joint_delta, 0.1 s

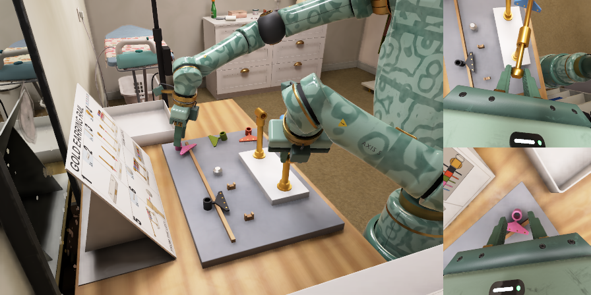R joints 65 44 -78 59 -133 77 24, 566 -416 900, 17 -9 -98, -46 -89 0, 43. L joints 52 14 -56 92 110 -105 -18, 403 -41 1015, -23 -52 -82, -91 41 0, 24. Torso joints 425. Base. Camera 732 465 1387, -28 -81 -51, -94 34 -2

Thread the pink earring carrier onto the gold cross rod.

R489486503473504482494500 L499500501500501501499490 B500500500
